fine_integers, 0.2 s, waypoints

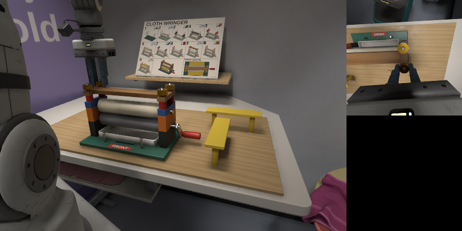R 374 272 181, 0 -1 -100, -36 93 -1, 24. Camera 41 -282 299, 73 58 -36, 62 -79 -2
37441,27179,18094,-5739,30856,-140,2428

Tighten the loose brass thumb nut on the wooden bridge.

37440,27183,18080,2227,31268,-58,1609
